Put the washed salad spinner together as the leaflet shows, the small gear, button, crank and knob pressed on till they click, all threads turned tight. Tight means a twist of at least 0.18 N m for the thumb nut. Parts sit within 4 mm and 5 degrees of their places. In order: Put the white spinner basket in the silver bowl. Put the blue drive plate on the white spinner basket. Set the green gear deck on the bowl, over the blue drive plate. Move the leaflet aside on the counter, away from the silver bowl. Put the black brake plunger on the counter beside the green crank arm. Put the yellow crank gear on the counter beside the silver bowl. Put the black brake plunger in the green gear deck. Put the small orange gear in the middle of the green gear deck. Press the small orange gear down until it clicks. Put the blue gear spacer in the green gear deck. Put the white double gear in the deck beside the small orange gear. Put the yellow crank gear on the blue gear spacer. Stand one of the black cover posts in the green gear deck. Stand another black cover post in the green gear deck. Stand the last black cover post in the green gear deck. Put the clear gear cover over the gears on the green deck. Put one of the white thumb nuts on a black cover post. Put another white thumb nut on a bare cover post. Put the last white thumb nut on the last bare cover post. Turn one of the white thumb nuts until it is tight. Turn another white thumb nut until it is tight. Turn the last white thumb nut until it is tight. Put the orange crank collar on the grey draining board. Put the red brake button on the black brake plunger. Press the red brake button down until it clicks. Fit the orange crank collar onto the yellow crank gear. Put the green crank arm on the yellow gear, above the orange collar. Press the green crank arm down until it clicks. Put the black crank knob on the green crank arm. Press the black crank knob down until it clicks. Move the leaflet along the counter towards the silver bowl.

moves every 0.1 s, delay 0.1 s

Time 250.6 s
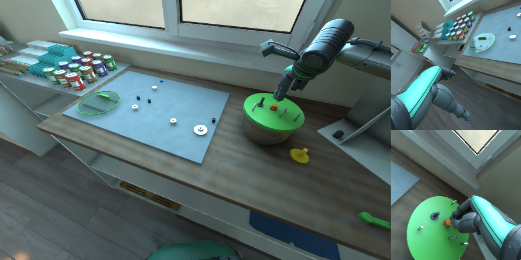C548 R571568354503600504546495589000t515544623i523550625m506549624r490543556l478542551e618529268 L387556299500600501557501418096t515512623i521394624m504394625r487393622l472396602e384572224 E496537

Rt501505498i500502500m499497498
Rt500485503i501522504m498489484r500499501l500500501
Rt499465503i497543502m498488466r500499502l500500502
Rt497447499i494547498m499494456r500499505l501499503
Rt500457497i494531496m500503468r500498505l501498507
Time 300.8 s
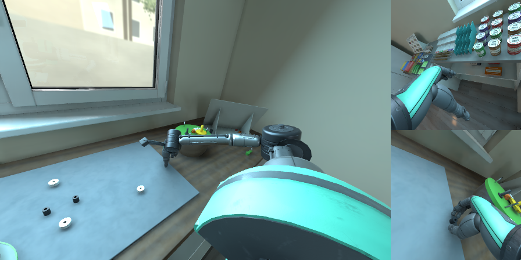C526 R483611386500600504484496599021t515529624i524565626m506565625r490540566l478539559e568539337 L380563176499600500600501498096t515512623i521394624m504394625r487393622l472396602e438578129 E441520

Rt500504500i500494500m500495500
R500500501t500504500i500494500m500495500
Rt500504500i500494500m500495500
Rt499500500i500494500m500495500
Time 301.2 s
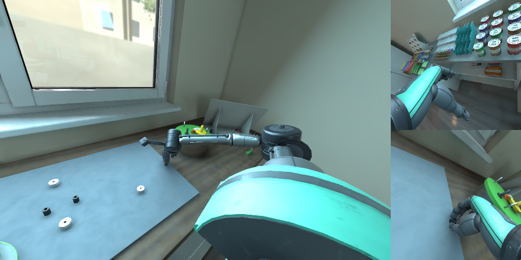C526 R483610386500600504484496599011t515533625i524558626m506559625r490540566l478539559e568539337 L380563176499600500600501498096t515512623i521394624m504394625r487393622l472396602e438578129 E441520

Ri500499500m500495500
Ri499500499m500497500
Rt501509498i499496499m500499499
Rt502514496i499493498m500498498r500500497l501500498
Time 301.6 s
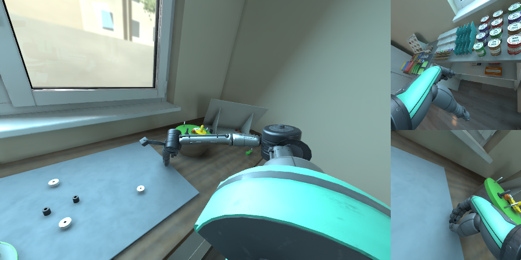C526 R483610386500600504484496599009t515532625i524557626m506555626r490540566l478539559e568539337 L380563176499600500600501498096t515512623i521394624m504394625r487393622l472396602e438578129 E441520

Rt501512497
R500497500t501511497m500496498l501501497
R500493500r500500497
R500488500l500500498
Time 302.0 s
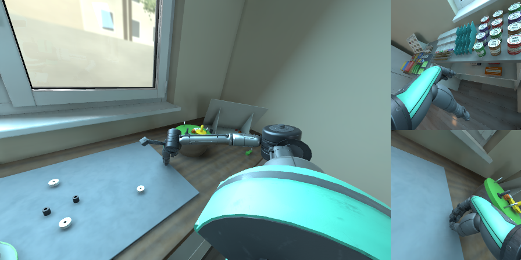C526 R483610386500600504484496599006t515535624i525556626m506556625r491540563l479540557e568539337 L380563176499600500600501498096t515512623i521394624m504394625r487393622l472396602e438578129 E441520

R500485500r500500497l500500498
R500484500
R500484499r500500497l500501498
R500489499
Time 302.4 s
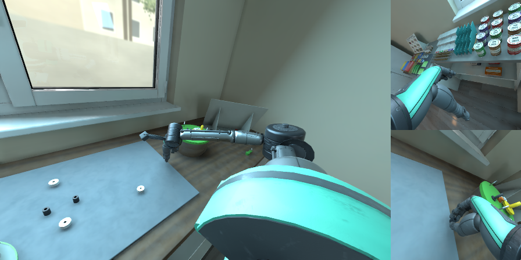C526 R483604386500600504484496599006t515535624i525556626m506556625r491540560l479540554e569538337 L380563176499600500600501498096t515512623i521394624m504394625r487393622l472396602e438578129 E441520

hold
Rr499501498l500501498
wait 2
Rr500502499l500500499
R500496501
R500488501
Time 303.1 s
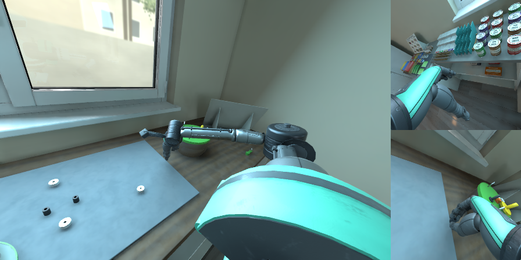C526 R483602386500600504484496599006t515535624i525556626m506556625r490541556l478542551e569538336 L380563176499600500600501498096t515512623i521394624m504394625r487393622l472396602e438578129 E441520

R501478503
R502471506
R504466514
R505463523
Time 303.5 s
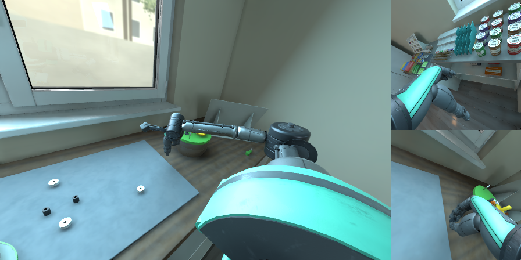C526 R483594387500600504484496599006t515535624i525556626m506556625r490542556l478542551e570537336 L380563176499600500600501498096t515512623i521394624m504394625r487393622l472396602e438578129 E441520

R507465532
R509469539
R511474545
R512479548t501511496i498492497m500495497r500501500
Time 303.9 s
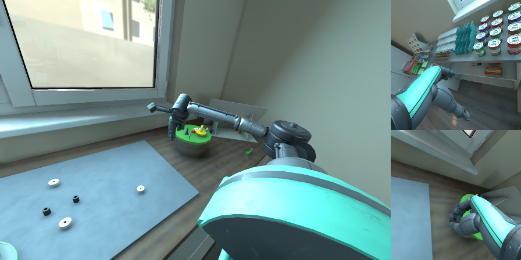C526 R486580399500600504484496599006t515535624i525556626m506556625r490542556l478542551e569537337 L380563176499600500600501498096t515512623i521394624m504394625r487393622l472396602e438578129 E441520

R513484549t502513496m500494497
R513487550t502514495i497491497
R512488550
R511490547
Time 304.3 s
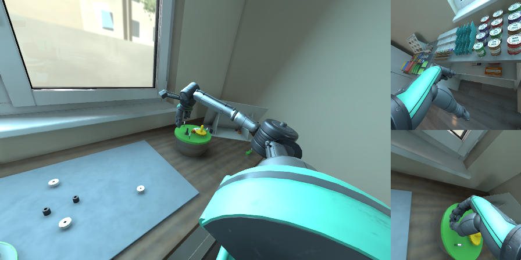C526 R491573420500600503484497599005t515535624i525555626m507556625r490543556l478542551e562538340 L380563176499600500600501498096t515512623i521394624m504394625r487393622l472396602e438578129 E441520

R510492542
R508495536e472498508
R506498527
R504501519
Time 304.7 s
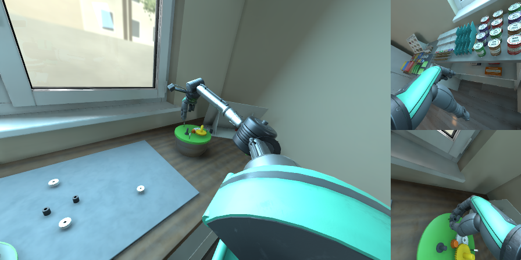C526 R495570437500600503484497599005t516536624i524556626m507556625r490543556l478542551e550539344 L380563176499600500600501498096t515512623i521394624m504394625r487393622l472396602e438578129 E441520

R503504511
Rt501511497i498492497m499495498
Rt500509497i498493497m499496498
hold
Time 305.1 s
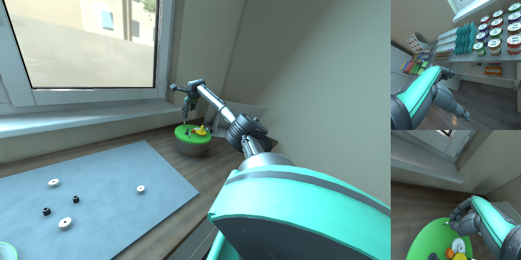C526 R497570443500600504484496599005t516536624i524556626m506556625r490543556l478542551e545539345 L380563176499600500600501498096t515512623i521394624m504394625r487393622l472396602e438578129 E441520

Rt501510497m500497499
R500502500
R500505500
R500507500499500501500
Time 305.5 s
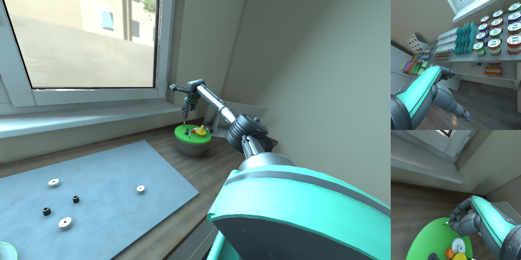C526 R497571443500600504484496599006t515535624i524556626m506556625r490543556l478542551e545539345 L380563176499600500600501498096t515512623i521394624m504394625r487393622l472396602e438578129 E441520

R500508500
R500507500
R500505500
R501503500
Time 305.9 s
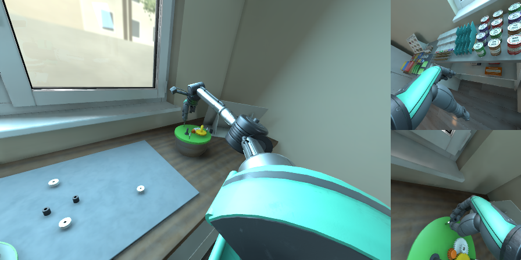C526 R497574443499600503484496599006t515535624i524556626m506556625r490543556l478542551e545540345 L380563176499600500600501498096t515512623i521394624m504394625r487393622l472396602e438578129 E441520

R501503500t501511497m500496498
R501503500
R500503500t501512496
R500502500
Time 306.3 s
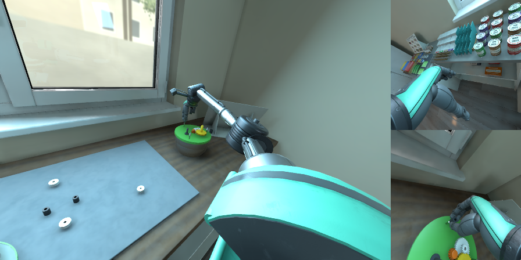C526 R497575443499600503484496599006t515535624i524556626m506556625r490543556l478542551e546540345 L380563176499600500600501498096t515512623i521394624m504394625r487393622l472396602e438578129 E441520

R500501500
hold
hold
R500505500
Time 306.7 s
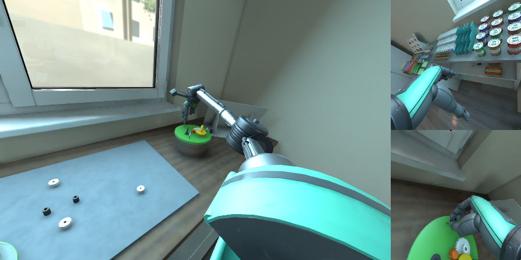C526 R497576443499600503484496599005t515536624i524556626m506556625r490543556l478542551e546541345 L380563176499600500600501498096t515512623i521394624m504394625r487393622l472396602e438578129 E441520

R500510500
R500513500
R500513500
R500512499
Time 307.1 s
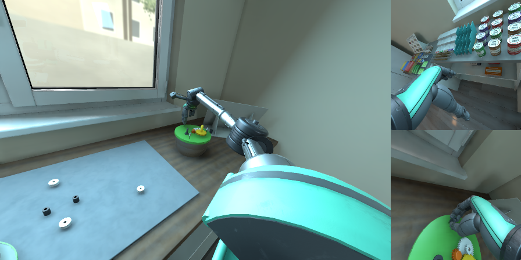C526 R497580443499600503484496599005t515536624i524556626m506556625r490543556l478542551e546541345 L380563176499600500600501498096t515512623i521394624m504394625r487393622l472396602e438578129 E441520

R500509499t500507498i499495498m500497499
R500505500t500502500i500498500m500499500
Rt500499500i500501500m500501500
Rt500499500i500501500m500501500
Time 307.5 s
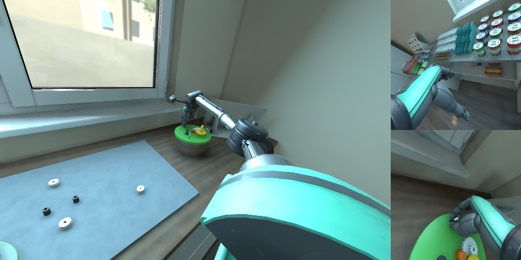C526 R497584443499600503484496599007t515534625i524556626m506556625r490543556l478542551e547543344 L380563176499600500600501498096t515512623i521394624m504394625r487393622l472396602e438578129 E441520

Rt500499500i499502500m500502500
Rt500498500i500503500m500503500
Rt500494500i500507500m500506500r500499501l500499501
Rt500493500i500509499m500508500r500500503
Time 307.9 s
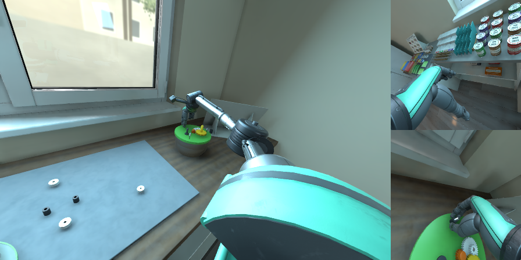C526 R497584443499600503484496599012t515533625i524559626m506559625r490543556l478542551e547543345 L380563176499600500600501498096t515512623i521394624m504394625r487393622l472396602e438578129 E441520

Rt500495500i500507499m500506500r500499504l501498505
Rt500498500r500497504l501499504
Ri500501500r500498506l501498504
Rl500500504
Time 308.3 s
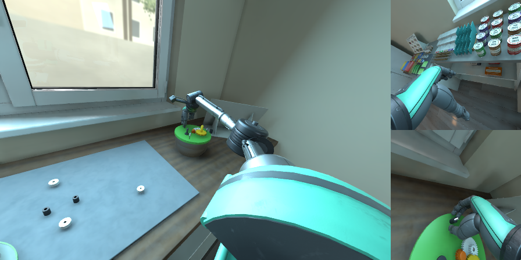C526 R497584443499600503484496599025t515527625i524567625m506566625r490541561l479540555e547543345 L380563176499600500600501498096t515512623i521394624m504394625r487393622l472396602e438578129 E441520

Ri500499500r500500504l500500504
hold
Rr500500502
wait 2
R500491500t500498500i500502500m500502500
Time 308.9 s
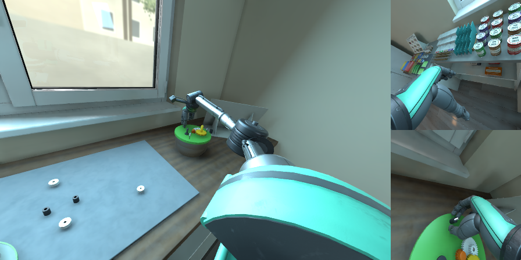C526 R497584443499600503484496599024t515527625i524566625m506566625r490540566l478539560e547543345 L380563176499600500600501498096t515512623i521394624m504394625r487393622l472396602e438578129 E441520

R500482499
R497476495m500502500
R493475489
R486480479
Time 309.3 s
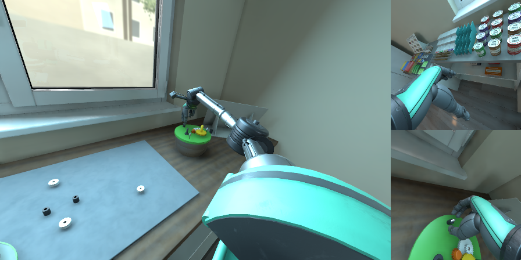C526 R496578442499600503484496599028t515525625i524568625m506568625r490540566l478539560e547541345 L380563176499600500600501498096t515512623i521394624m504394625r487393622l472396602e438578129 E441520

R480487469
R474496460
R471501455
R470506453
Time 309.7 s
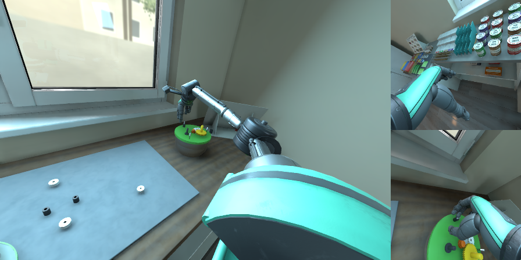C526 R489572430499600504484496599028t515525625i524568625m506568625r490540566l478539560e552540343 L380563176499600500600501498096t515512623i521394624m504394625r487393622l472396602e438578129 E441520

R469508453
R469510453
R469512453
R469512453e494501502
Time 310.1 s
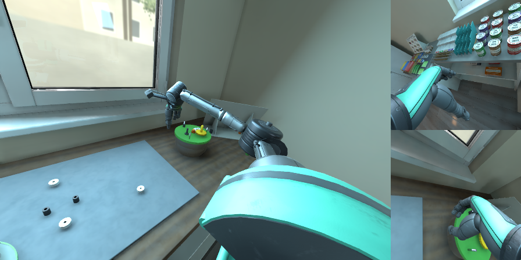C526 R476575411499600504484496599028t515525625i524568625m506568625r490540566l478539560e555541342 L380563176499600500600501498096t515512623i521394624m504394625r487393622l472396602e438578129 E441520

R469512453
R469510453500500500500
R469511453
R469511454
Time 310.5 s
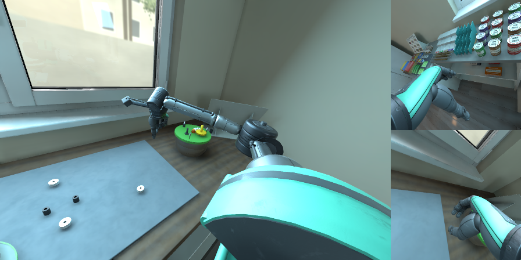C526 R464579392499600504485496599028t515525625i524568625m506568625r490540566l478539560e552542343 L380563176499600500600501498096t515512623i521394624m504394625r487393622l472396602e438578129 E441520

R470511454
R470511453e472508503
R469511454e469506503
R469511454
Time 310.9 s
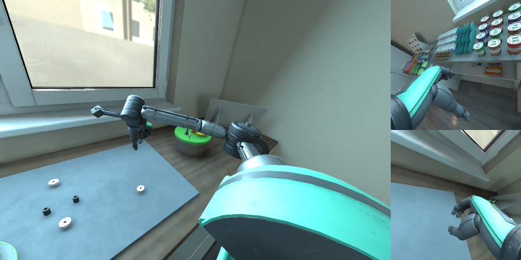C526 R451584372499600504485496599028t515525625i524568625m506568625r490540566l478539560e542545345 L380563176499600500600501498096t515512623i521394624m504394625r487393622l472396602e438578129 E441520

R469511454
R469510454
R470511454
R471511454
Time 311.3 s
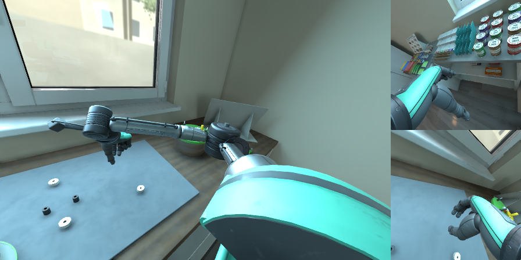C526 R439588353499600504485496599028t515525625i524568625m506568625r490540566l478539560e527549345 L380563176499600500600501498096t515512623i521394624m504394625r487393622l472396602e438578129 E441520

R472511457e460508489
R476511463e465506489
R480510470501500500500e471506489
R486512478e480507491
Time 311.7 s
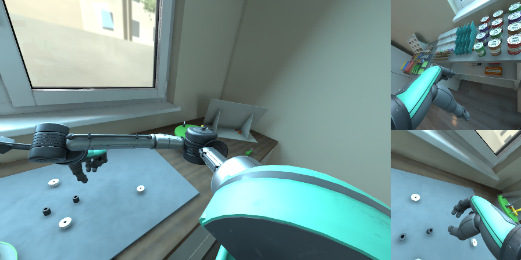C526 R427593335499600504485496599028t515525625i524568625m506568625r490540566l478539560e511553341 L380563176499600500600501498096t515512623i521394624m504394625r487393622l472396602e438578129 E441520

R491510486
R496507493
hold
hold
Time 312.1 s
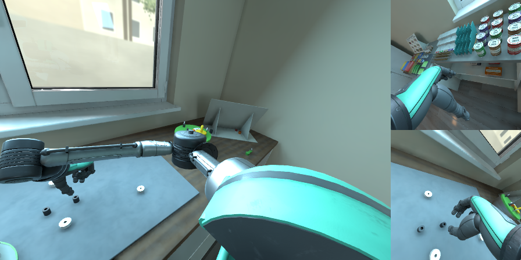C526 R423597329499600505485495599028t515525625i524568625m506568625r490540566l478539560e505555338 L380564176499600500600501498096t515512623i521394624m504394625r487393622l472396602e438578129 E441520

hold
R499506499
R499514498
R499522498
R499526499
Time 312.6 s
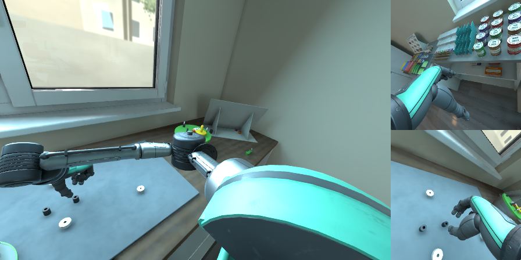C526 R422600328499600505485495599028t515525625i524568625m506568625r490540566l478539560e505557338 L380563176499600500600501498096t515512623i521394624m504394625r487393622l472396602e438578129 E441520

R499524499
R500519499
R500512500
R500508500
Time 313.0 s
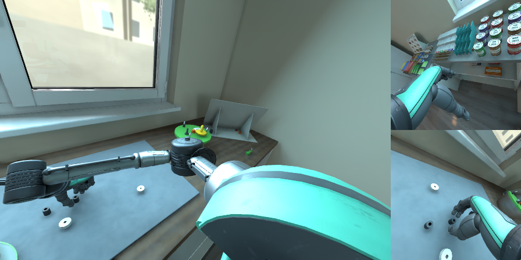C526 R422610328499600504485496599028t515525625i524568625m506568625r490540566l478539560e505561336 L380563176499600500600501498096t515512623i521394624m504394625r487393622l472396602e438578129 E441520

hold
hold
Rt501500500
hold
hold
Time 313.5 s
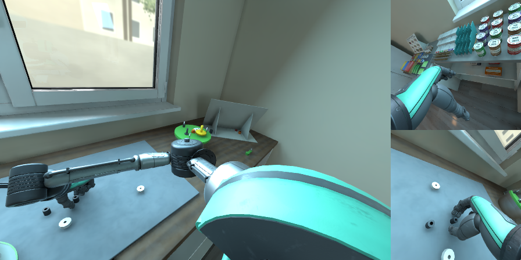C526 R421611328499600504485496599028t514525624i524568625m506568625r490540566l478539560e504561336 L380564176499600500600501498096t515512623i521394624m504394625r487393622l472396602e438578129 E441520

R501500501t502500500
R501497501t501503500i500498500m500497500
R501497500t501505500i500495500m500495500
R501497500t500505500
Rt500504500i500495500m500495500
Rt499504500i500495500m500495500
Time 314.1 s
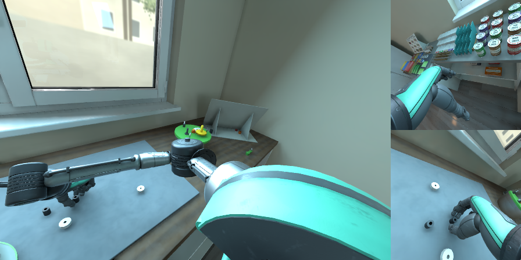C526 R422610328499600504485496599020t516529624i524564625m506564625r490540566l478539560e505561336 L380563176499600500600501498096t515512623i521394624m504394625r487393622l472396602e438578129 E441520

Ri500495500m500495500
Rt500504500i500495500m500495500
Rt500504500i500495500m500495500
Rt500502500i500495500m500495500
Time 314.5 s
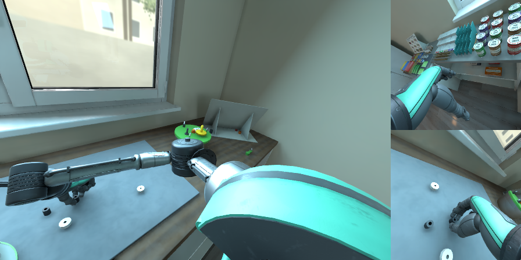C526 R422610328499600504485495599011t515533624i524559625m506559625r490540566l478539560e505561336 L380563176499600500600501498096t515512623i521394624m504394625r487393622l472396602e438578129 E441520

Rt500499500i499500500m500495500
Rt501504499i499497499m500499499
Rt501511497i499496498m500498498r500500498l500500498
Rt501516495i499493497m500497497r500500497l501500497
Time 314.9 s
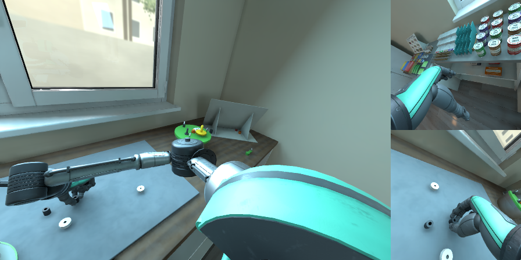C526 R422610328499600504485495599009t515532625i524557626m506554626r490540566l478539560e505561336 L380563176499600500600501498096t515512623i521394624m504394625r487393622l472396602e438578129 E441520

Rt501512496i499494498
Rr500500497l501501497
R500497500m499495498r500500497
R500493500i498493498l500500498
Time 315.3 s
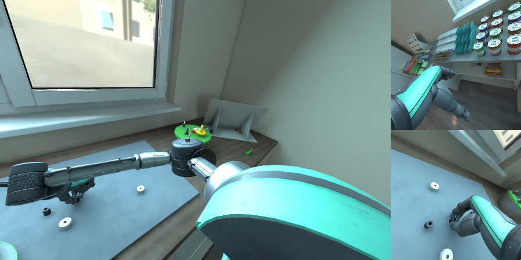C526 R422610328499600504485495599006t515536624i524557626m507556625r490540563l479540557e505561336 L380563176499600500600501498096t515512623i521394624m504394625r487393622l472396602e438578129 E441520

R500488500r500500497l500500498
R500485500t500511497l500500498e499491502
R500483500i499492497r500500497l500501498
R500484500l500501498
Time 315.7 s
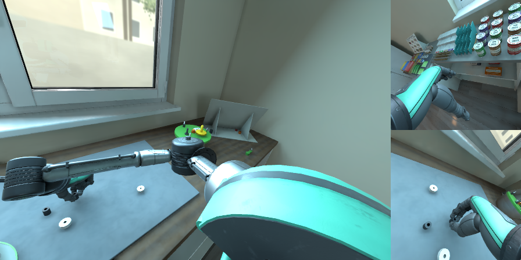C526 R422606328499600504485496599006t515535624i524557626m506555625r491540560l479540554e505559337 L380564176499600500600501498096t515512623i521394624m504394625r487393622l472396602e438578129 E441520

R500490499t501512496r499501498l500501498
Rm500495498
R500499500i498494498l500501499
Rt501512496r500501499
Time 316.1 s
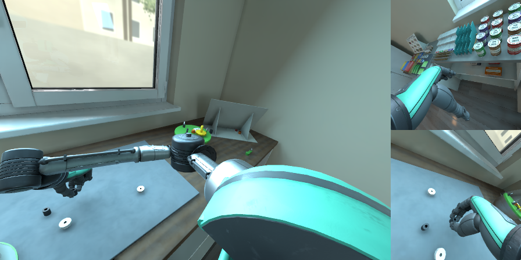C526 R422602328499600504485495599005t515536624i524556625m506555625r490541557l478541552e504557337 L380564176499600500600501498096t515512623i521394624m504394625r487393622l472396602e438578129 E441520

Rt501513496m500494497
Ri498492497r500501499
R503497502r500502499
R506491506
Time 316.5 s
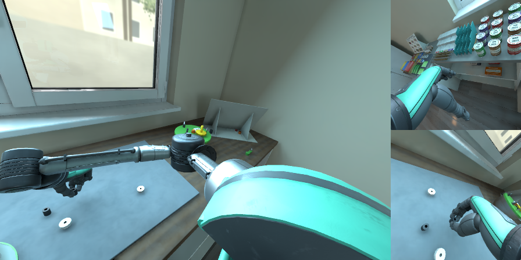C526 R422602328499600504485495599005t515536624i524556626m506555625r490542556l478542551e504557337 L380564176499600500600501498096t515512623i521394624m504394625r487393622l472396602e438578129 E441520

R512486512500501500500
R519485517500502500500
R526485524500503500500
R532486530500505500500
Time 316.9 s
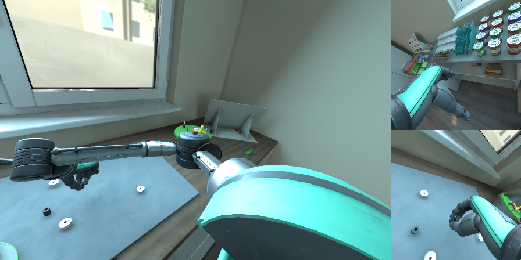C526 R427597332499600505486495599005t515536624i524556625m506555625r490543556l478542551e509556340 L380564176499600500600501498096t515512623i521394624m504394625r487393622l472396602e438578129 E441520

R536486534499506500500e538487512
R538486536499506499500
R538485537500507499500
R538485537500508500500
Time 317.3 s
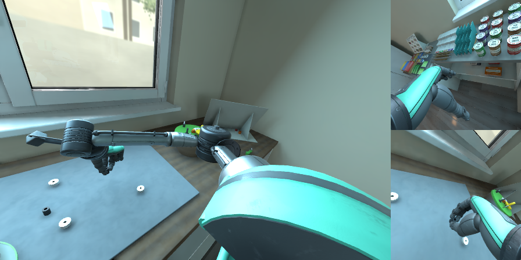C526 R441591346499600504493496600005t515536624i524556625m506555625r490543556l478542551e525551344 L380563176499600500600501498096t515512623i521394624m504394625r487393622l472396602e438578129 E441520

R539486536500508500500
R539486537500509500500
R538486537500509499500
R538486537501509499500
